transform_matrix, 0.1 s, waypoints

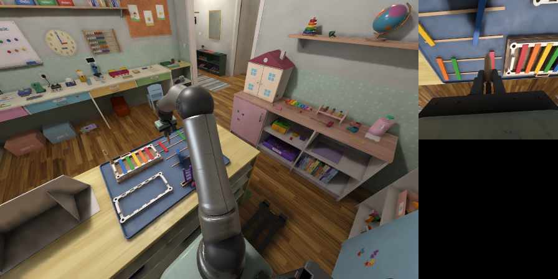R 655 -161 185, 27 0 -96, 0 100 0, 16. Base. Camera -6 94 733, 55 -50 -67, -67 -74 0
matrix: -0.963 -0.004 0.269 0.655 -0.003 1.000 0.004 -0.161 -0.269 0.003 -0.963 0.185; gripper: 0.016
base: 0.000 0.000 0.000

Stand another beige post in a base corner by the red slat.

matrix: -0.962 -0.004 0.273 0.699 -0.003 1.000 0.003 -0.133 -0.273 0.002 -0.962 0.183; gripper: 0.000
